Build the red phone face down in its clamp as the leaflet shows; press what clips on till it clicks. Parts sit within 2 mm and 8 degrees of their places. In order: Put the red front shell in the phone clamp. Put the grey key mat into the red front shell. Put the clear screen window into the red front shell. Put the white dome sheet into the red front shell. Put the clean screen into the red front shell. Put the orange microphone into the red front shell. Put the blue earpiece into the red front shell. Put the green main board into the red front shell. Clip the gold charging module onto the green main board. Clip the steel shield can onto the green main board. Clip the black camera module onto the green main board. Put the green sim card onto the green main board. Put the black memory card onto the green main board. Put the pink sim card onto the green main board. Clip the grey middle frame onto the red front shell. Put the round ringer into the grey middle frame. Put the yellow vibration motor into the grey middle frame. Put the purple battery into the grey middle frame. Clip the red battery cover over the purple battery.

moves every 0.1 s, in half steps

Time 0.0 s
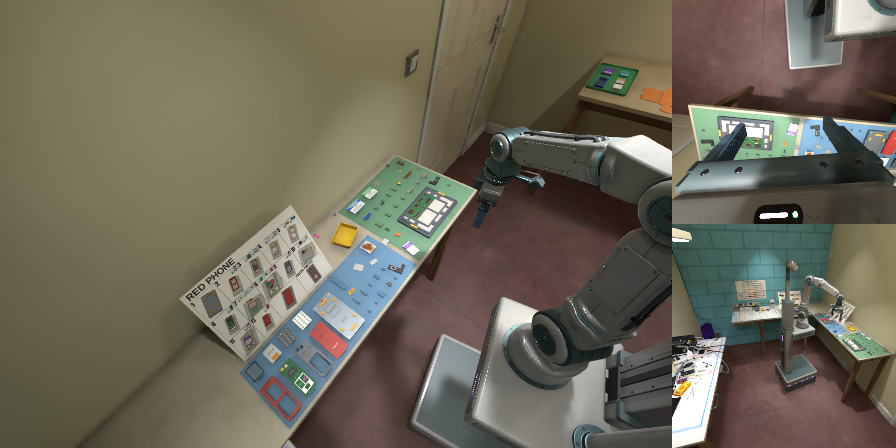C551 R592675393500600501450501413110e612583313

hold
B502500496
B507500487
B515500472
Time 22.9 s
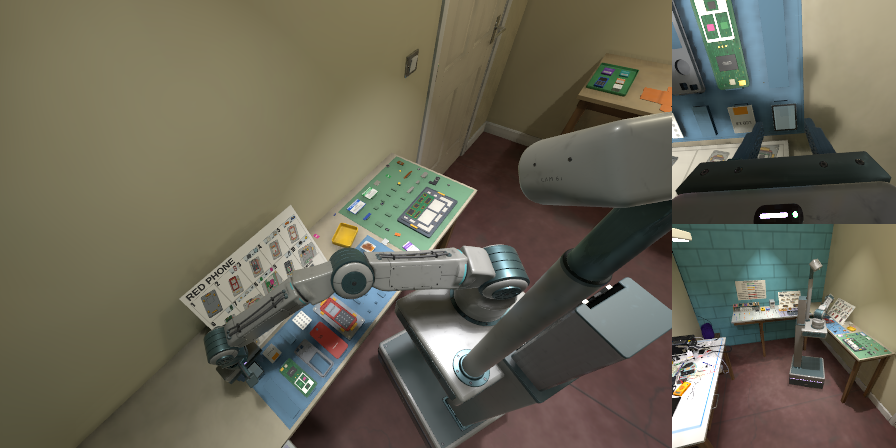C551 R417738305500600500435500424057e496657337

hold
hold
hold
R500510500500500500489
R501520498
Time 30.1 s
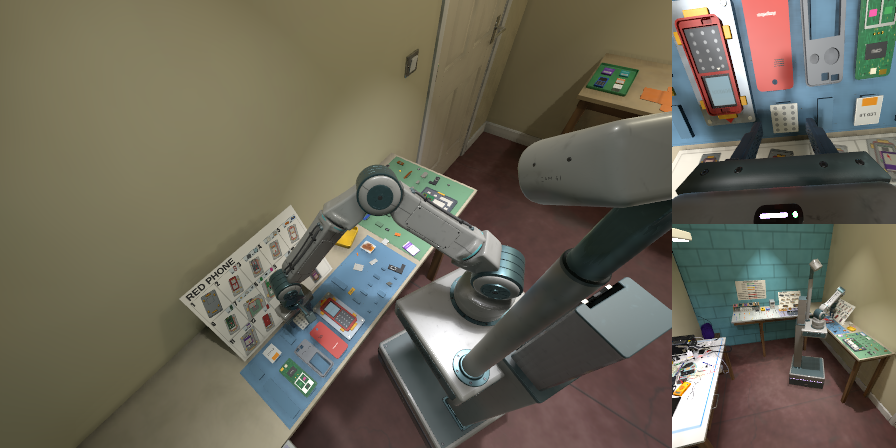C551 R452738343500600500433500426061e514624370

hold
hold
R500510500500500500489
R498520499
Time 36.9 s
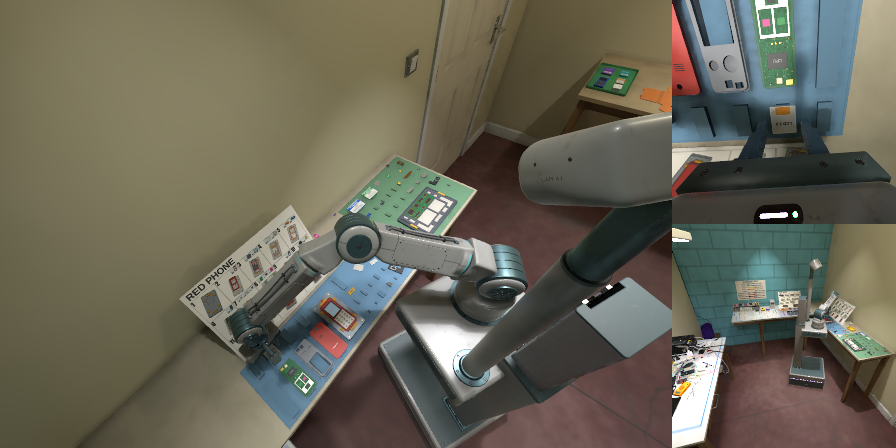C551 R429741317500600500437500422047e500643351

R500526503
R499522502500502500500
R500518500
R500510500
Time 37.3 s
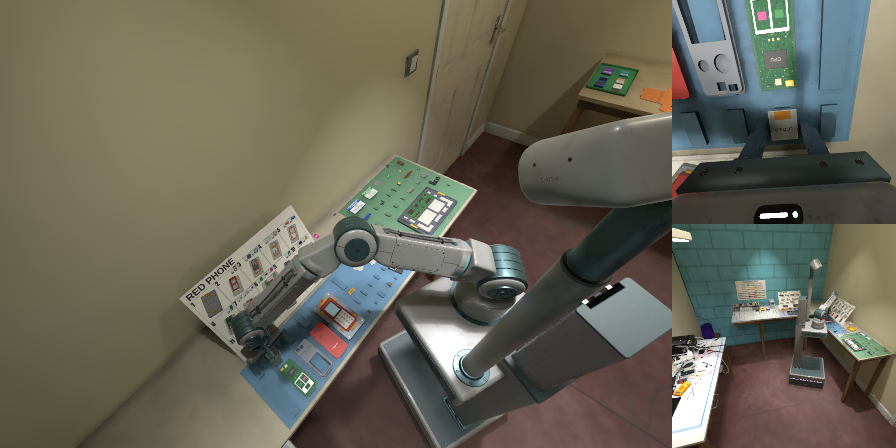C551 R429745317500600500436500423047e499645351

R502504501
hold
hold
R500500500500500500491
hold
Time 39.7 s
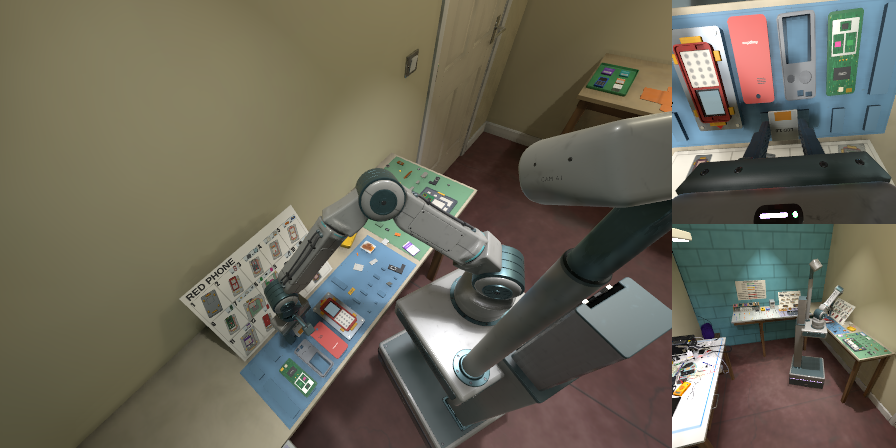C551 R451733333499600500435499424039e514622364

R597498567500502497500e558450546
R595500566e558452539
R589502561e552458530
R569516547e534478522
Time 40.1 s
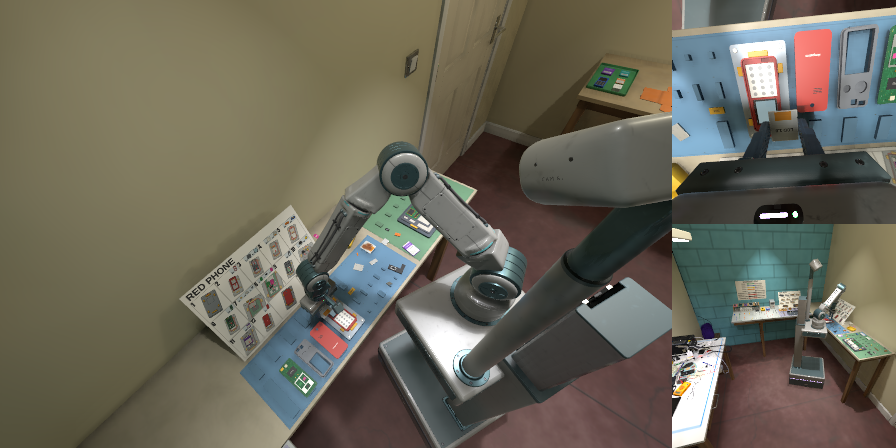C551 R472733348499600500435500424039e526612373

R547532531
R524538515
R510534507
R502520501500502500500
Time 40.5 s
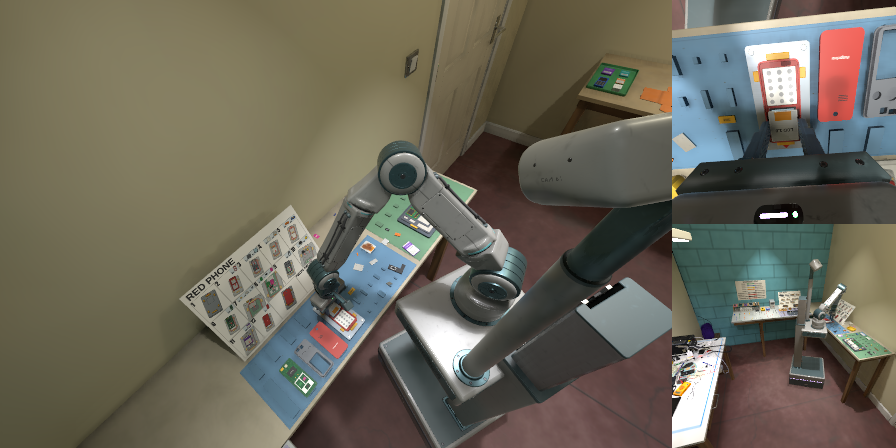C551 R477740351500600500435500424039e526612374

hold
hold
hold
R499506502
R499510502
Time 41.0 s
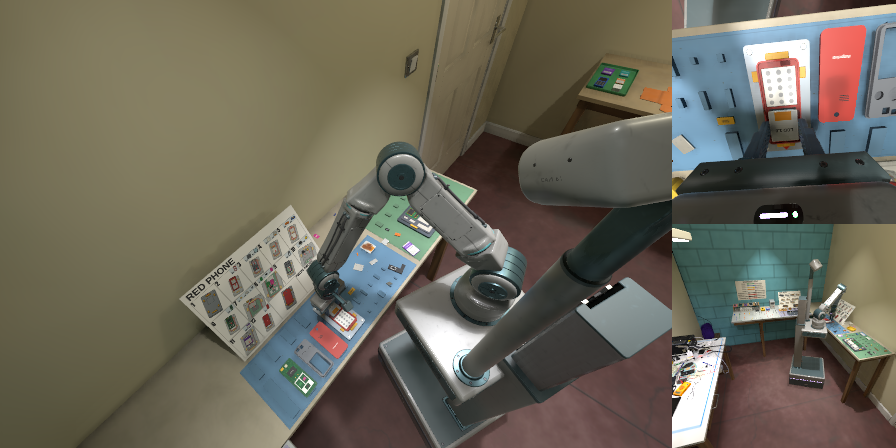C551 R477741351500600500434500425039e526613374

R500508500
hold
R502500501
hold
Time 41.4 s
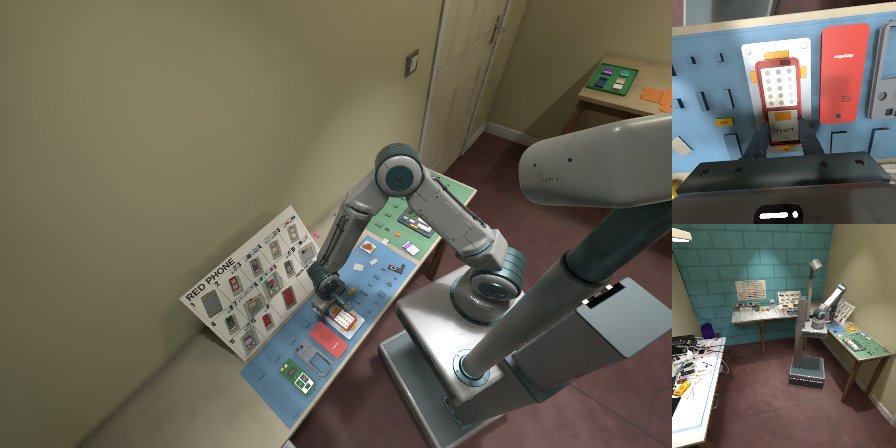C551 R477742351500600500434500425039e525614374

hold
R500500500
R500500500500500500515
R500500500500500500505
hold
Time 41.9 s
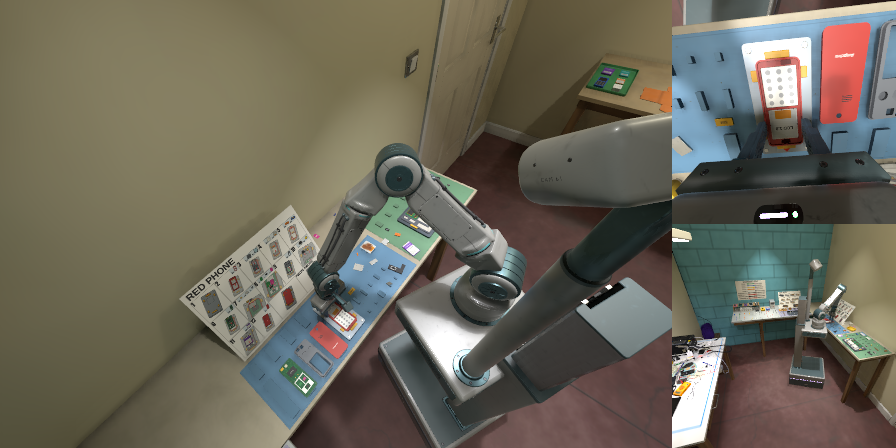C551 R477742351500600500434500425044e525614374

hold
hold
hold
R502480501
R504462508500496500485
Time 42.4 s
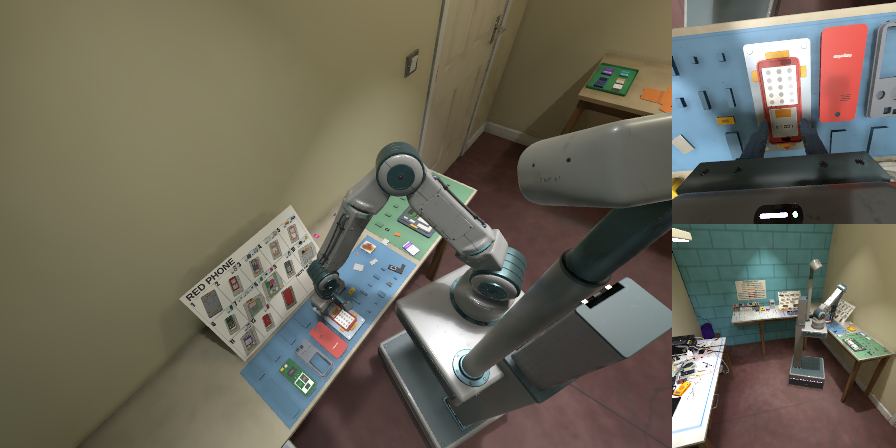C551 R477740351500600500434500425044e526613374

R516452536500484500500
R530458568500468500500
R543474598500454500500
R551490613500448500500e567494578
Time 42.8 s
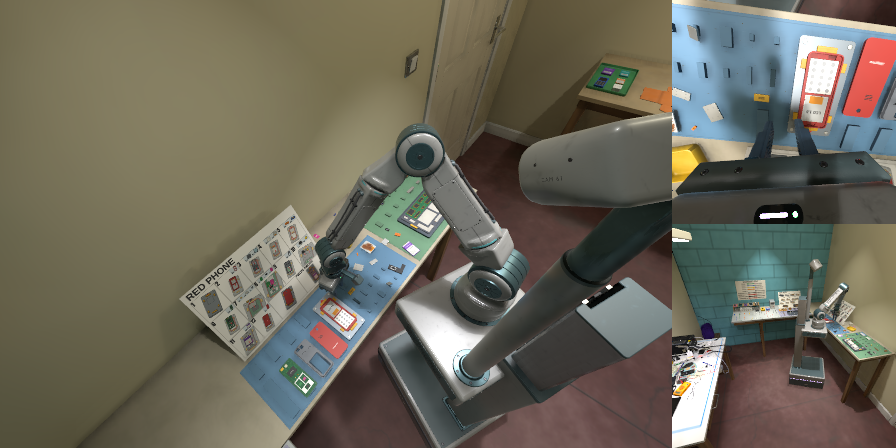C551 R482733363500600500451500413029e537608382

R555500619500444500500
R556500621500444500500
R554500620500444500500
R554502617500446500500
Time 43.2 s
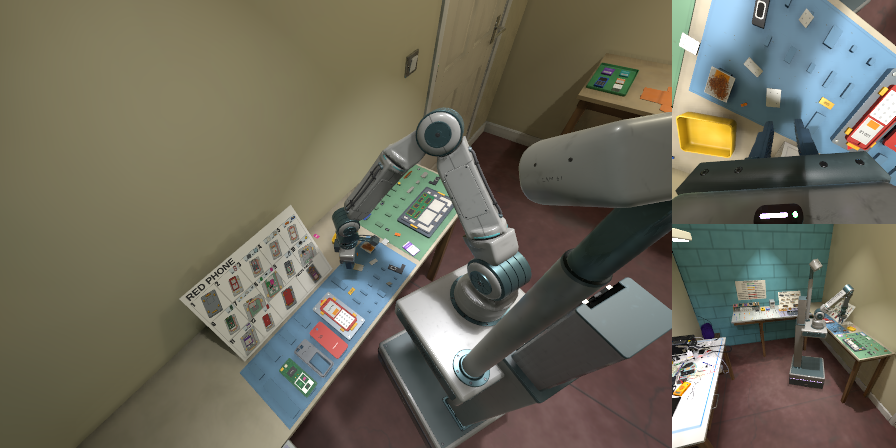C551 R495733392500600500493500400029e552609398

R547510603500452500500
R536518580500460500500
R521528547500476500500
R508534520
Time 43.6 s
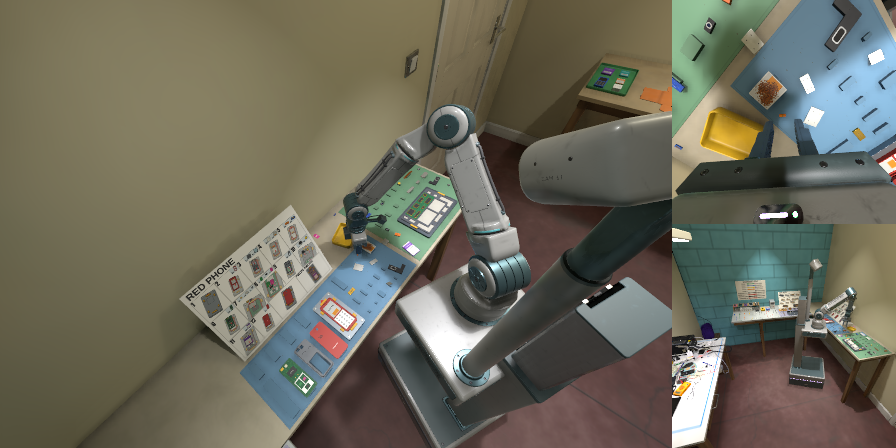C551 R502737406500600500517500401029e561613408

R500524503e492516511
hold
hold
hold
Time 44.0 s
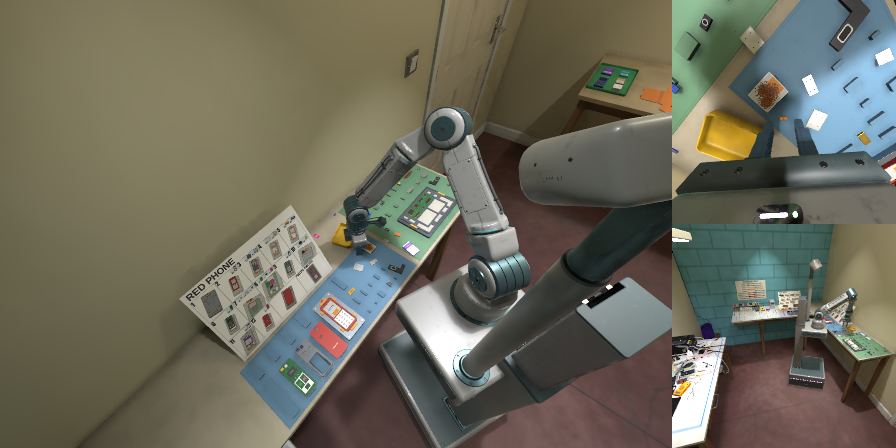C551 R501739406500600500517500401029e560615409

R498514499500506500489
R499528502500510500500
R499534502500510500500
R497528500500506500500
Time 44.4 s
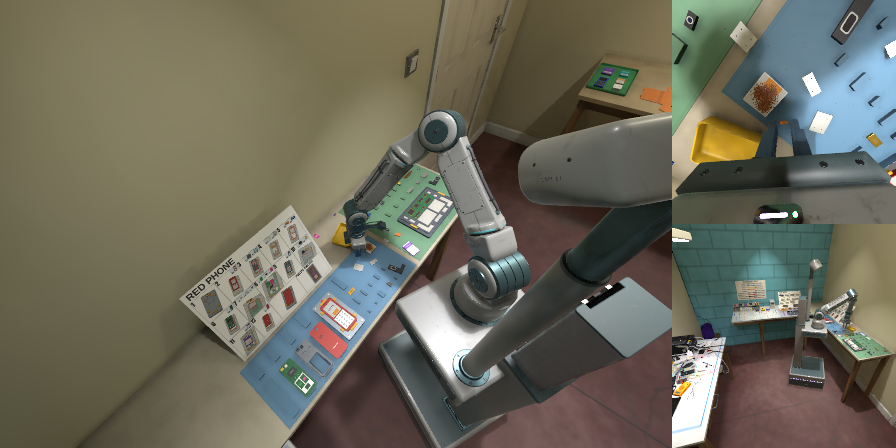C551 R501744406500600500512500401018e557617410

R500520500500504500500
R500514500
R500510500
R500508500
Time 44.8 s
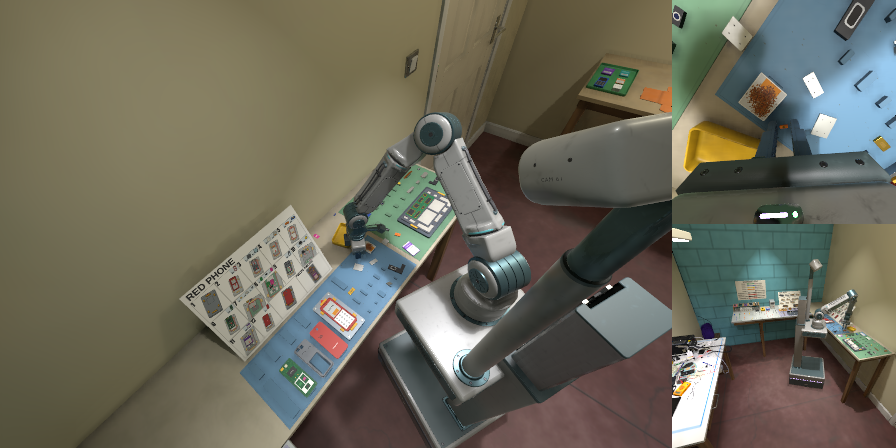C551 R501747406500600500510500400018e555619411

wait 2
R500500500
R500496500
hold
R502498501500500500492
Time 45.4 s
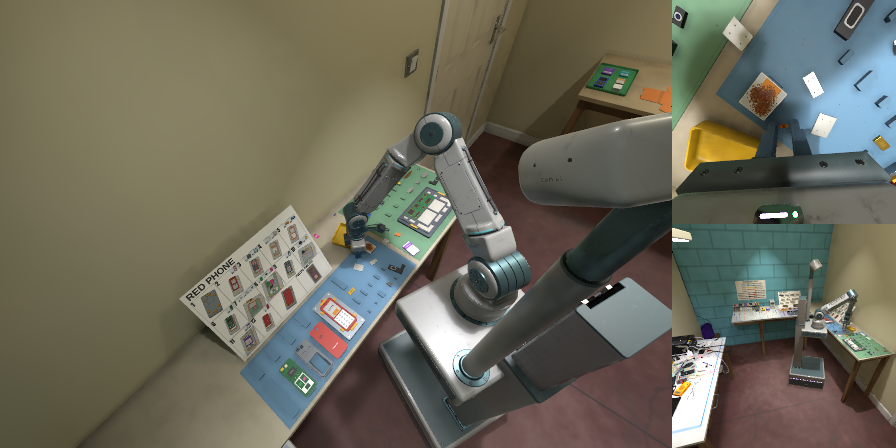C551 R501747406500600500510500401017e555619411

hold
R500500500
R500500500500500500497
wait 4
R501482498
R500464497
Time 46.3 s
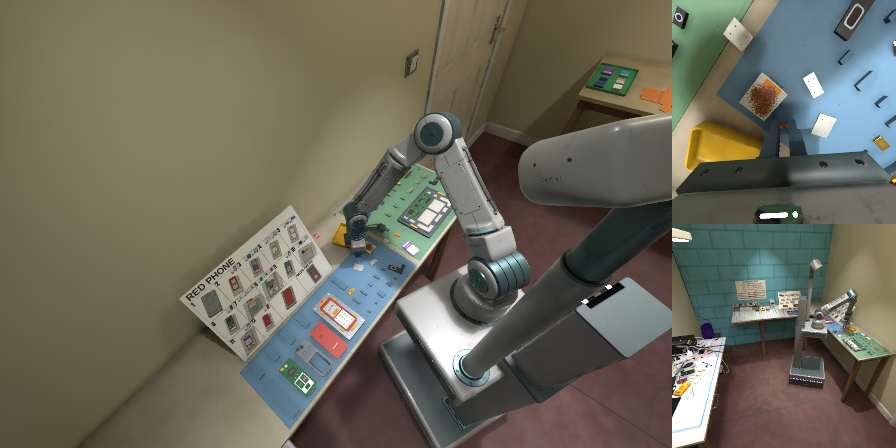C551 R501747406500600500510500401011e556618410

R499440484500504500500
R496430465500510500500
R490446431500524500500e498456452
R485474398500536500500e469466443
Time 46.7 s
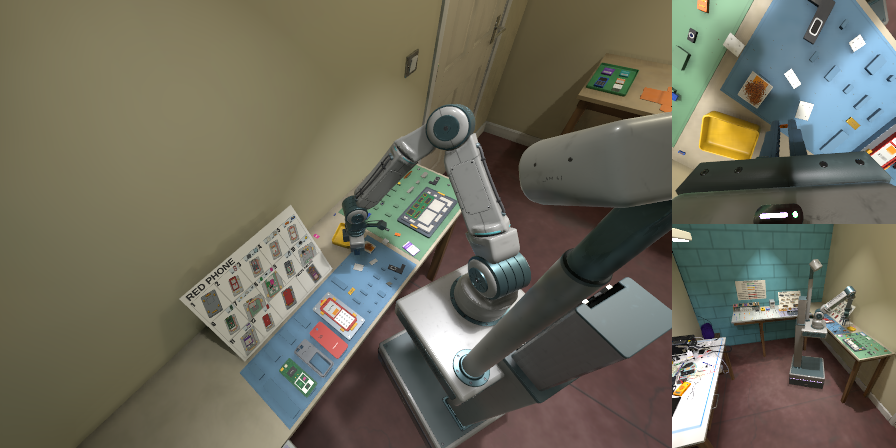C551 R500734401499600500505500400011e559609403

R482492381498540499500
R483498377498540499500
R486500379500540500500
R483500380500540500500
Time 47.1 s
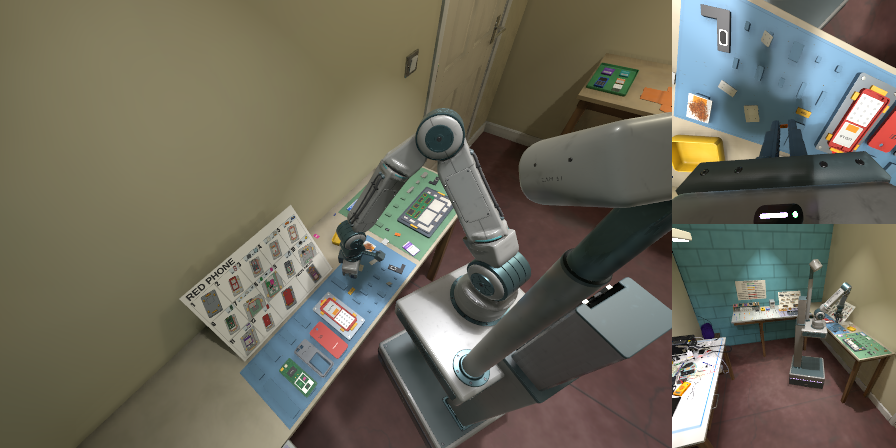C551 R496733374500600500473500404011e548604388

R483500380500538500500
R482500381500538500500
R484500382500538500500e456498431
R485502391498538499500
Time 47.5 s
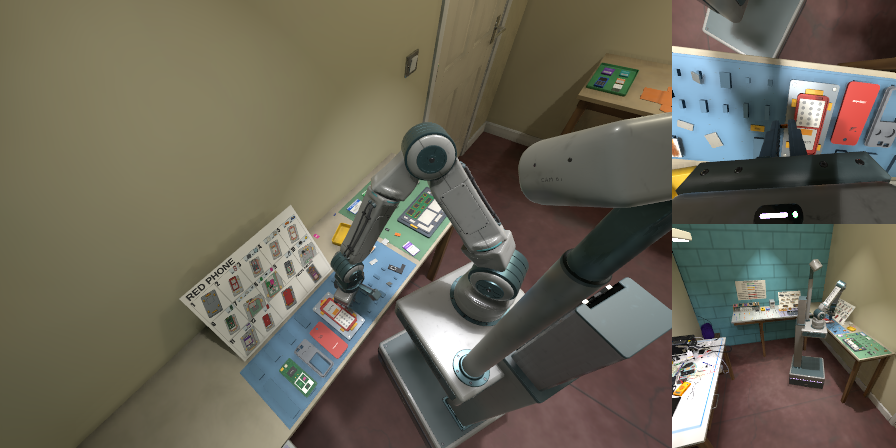C551 R493733349499600501448500415011e538602372

R489516416498532499500
R492532443500522500500
R497538470500510500500
R499534487
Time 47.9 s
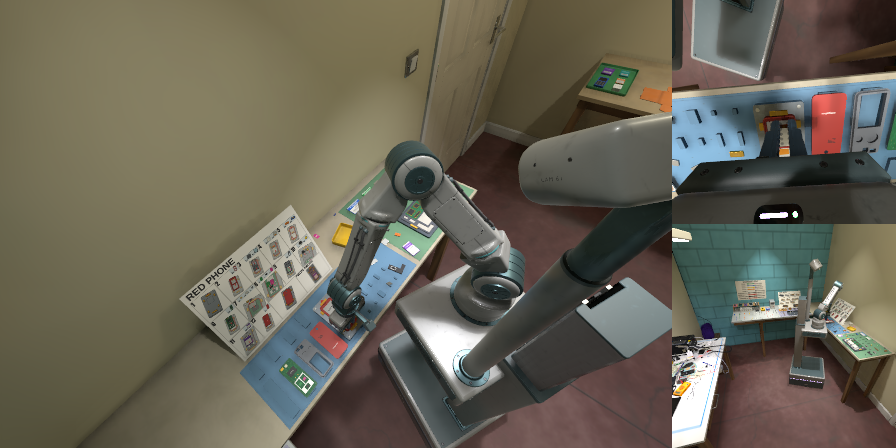C551 R491738335500600500434500425011e529606363

R501522498
hold
hold
hold
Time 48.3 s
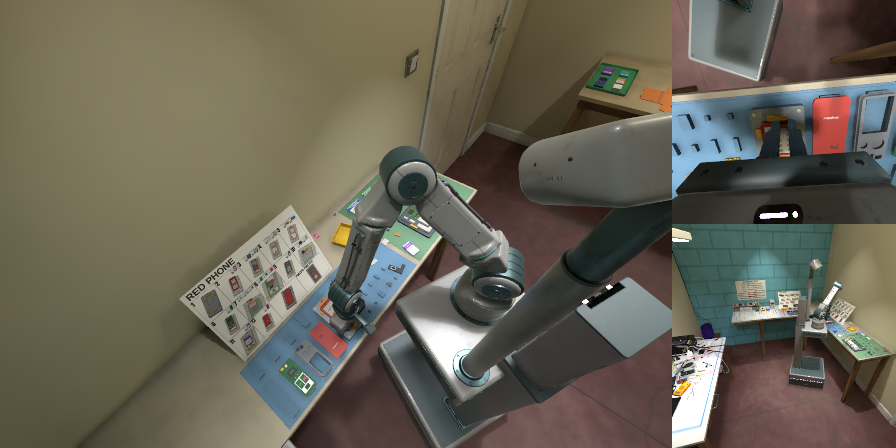C551 R491741335500600500434500425011e527607362

hold
R499504502
R499508502
R499508502
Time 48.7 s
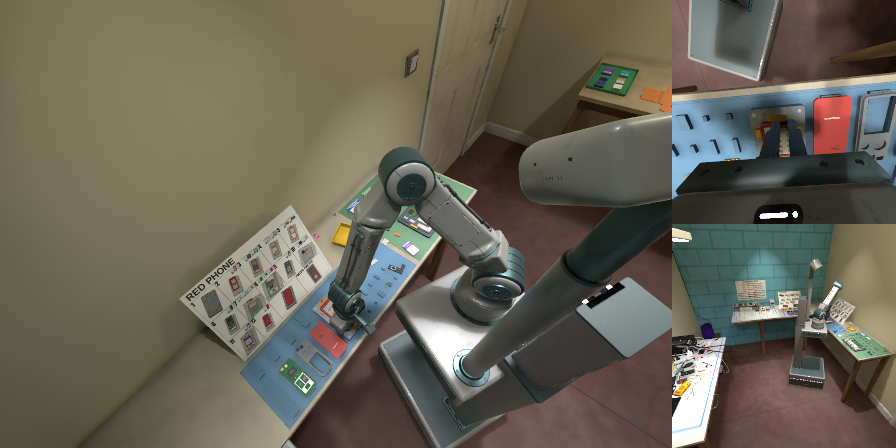C551 R491742335500600500434500425011e527608362

hold
R500500500
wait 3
R501500498
hold
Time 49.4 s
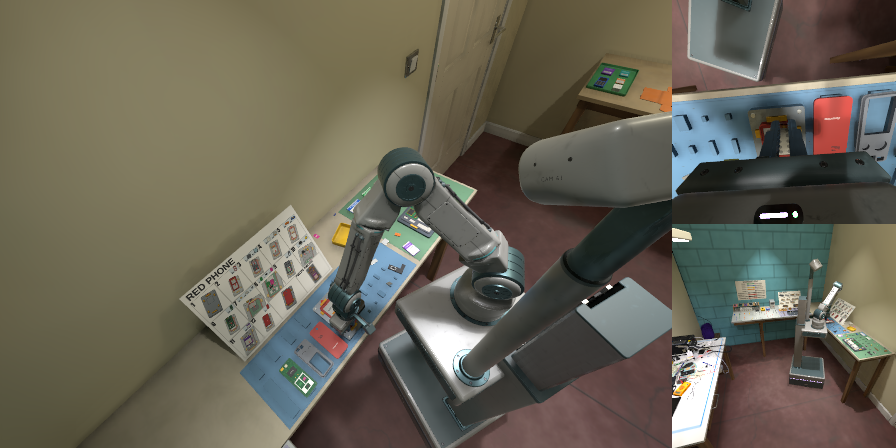C551 R491742335500600500434500425011e526608362

hold
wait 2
R502498501498500499500
hold
R500500500
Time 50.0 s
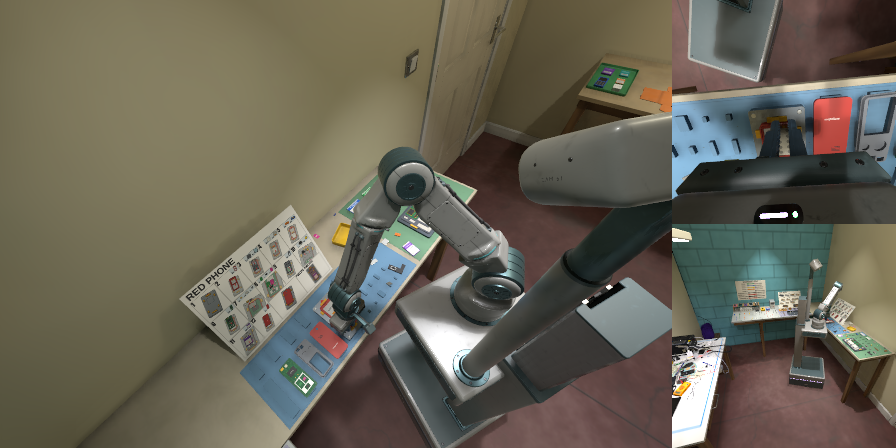C551 R491742335500600499434500425011e527608363

hold
hold
R502500501500500500506
hold
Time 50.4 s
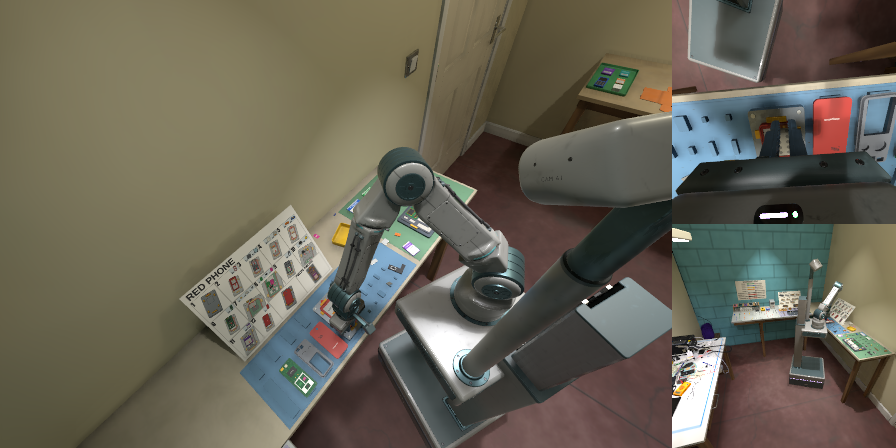C551 R491742335501600499434500425015e526608363

hold
hold
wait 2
R499482502
R500464507500500500515
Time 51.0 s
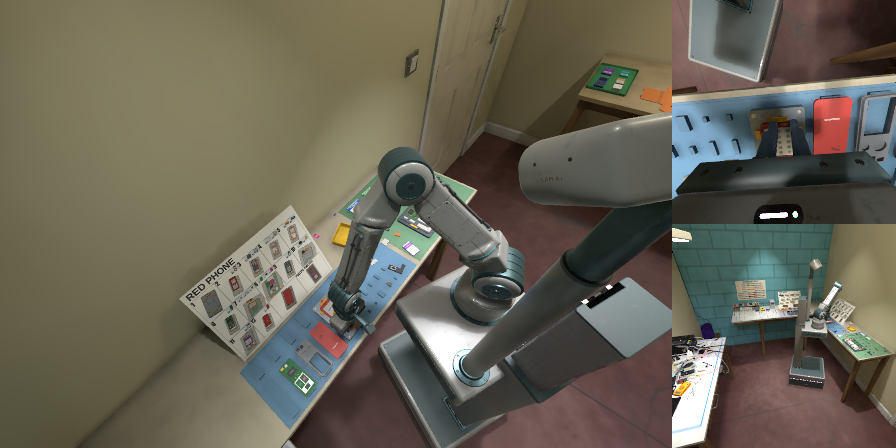C551 R491741335501600499434500425017e527607363

R497452535502498501500
R494456567502498504500
R488472599505498506500
R486490618507498507500e534494549
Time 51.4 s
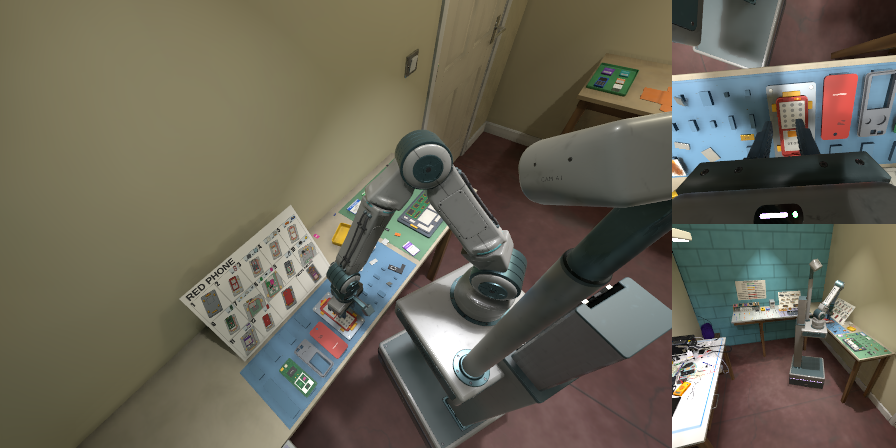C551 R490733348498600501435500424032e536602369

R488500627507496507500
R488502629507496507500
R487500628509498509500
R487500628509498509500
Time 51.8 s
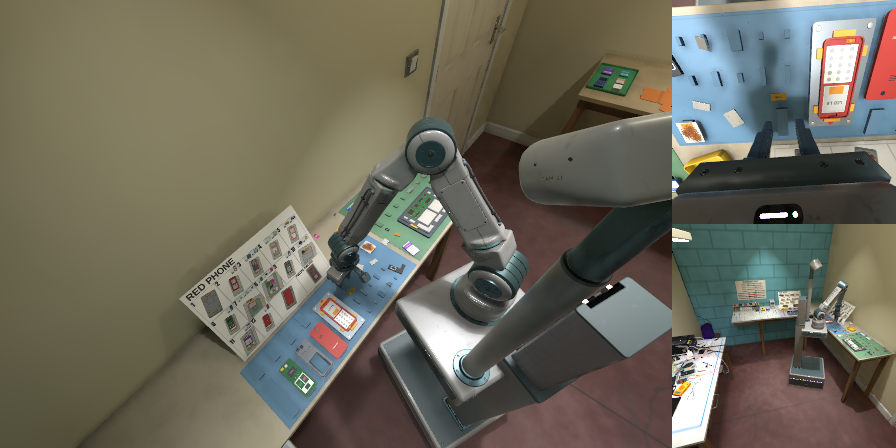C551 R487733374492600506437500423032e542603380

R487500628506496509500
R488500629506496509500
R485498630507498510500e528520557
R485498627509498509500e527524559
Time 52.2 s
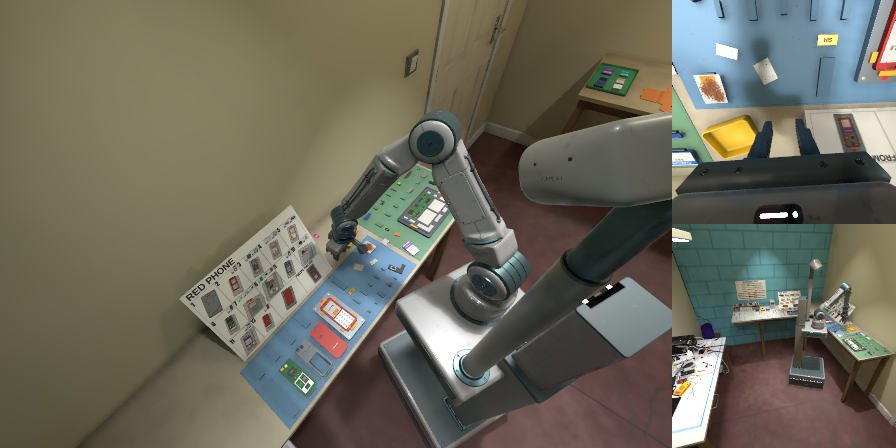C551 R484733401486598511439500421032e547606391

R487498628509498509500
R487500628507496510500
R487500628507496510500
R487500628506498509500
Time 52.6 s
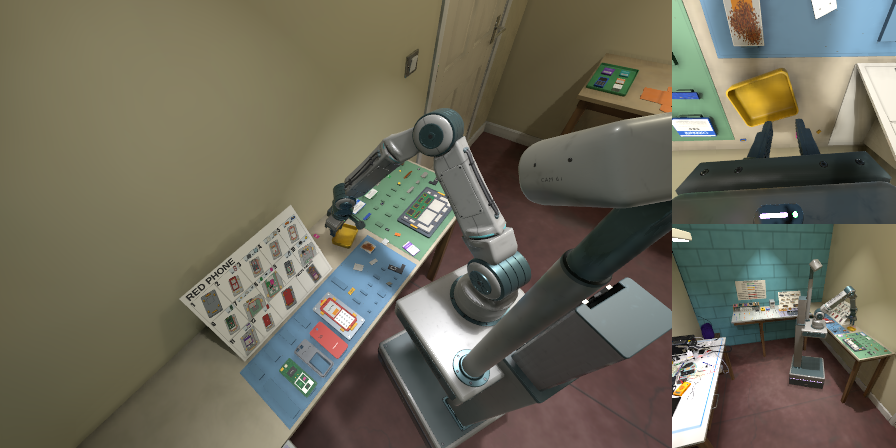C551 R481732428479597515441500420032e553613403

R485498627506498509500
R486500623507498510500
R489508605507498507500
R490518582505498506500e511548543
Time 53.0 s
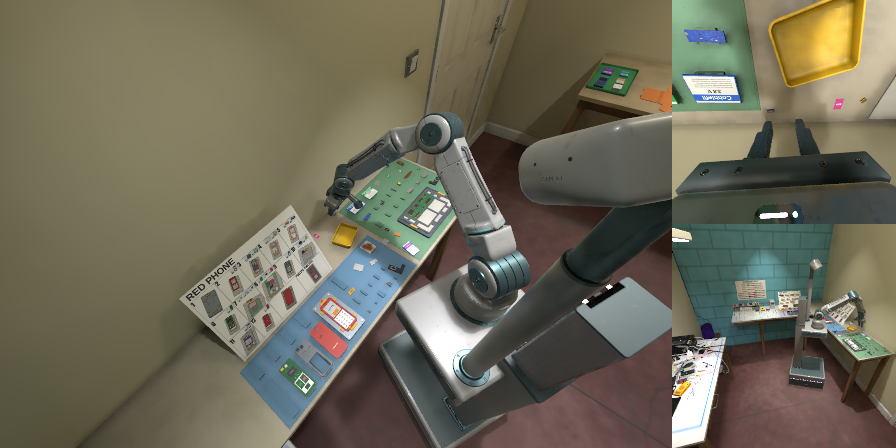C551 R479732450474595518442500419032e557622415

R493528547
R499532519
R499522502
R500508500
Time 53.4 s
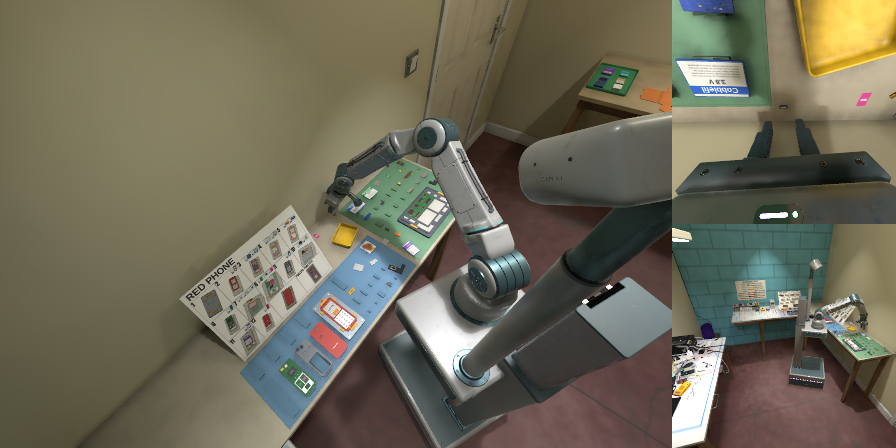C551 R478738459472594519442500418032e557629419

hold
hold
R498514499500500500486
R497528500
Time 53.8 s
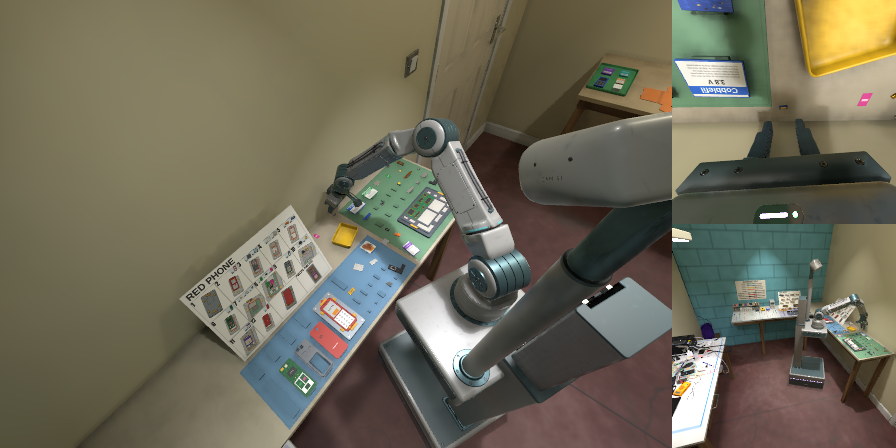C551 R478739459472594520442500418021e556629419

R497534500500502500500
R500530500
R500522500
R502516501
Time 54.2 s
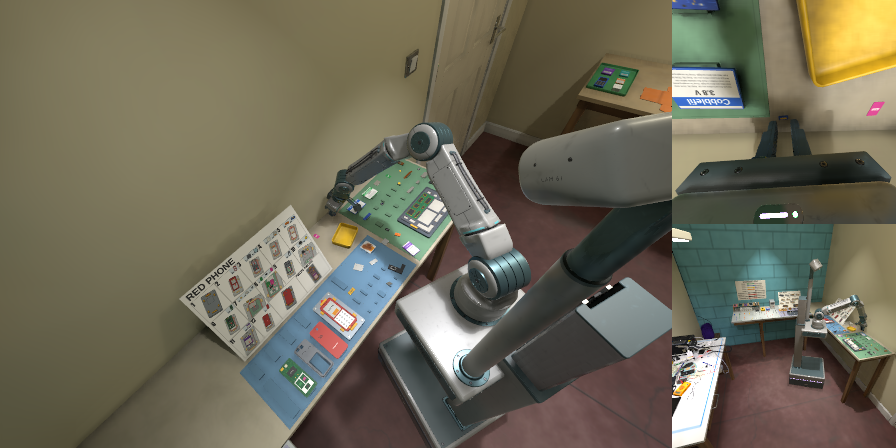C551 R478746459472594520442500419018e554632420

R500510500
R498506499
R500506500
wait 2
R501502498
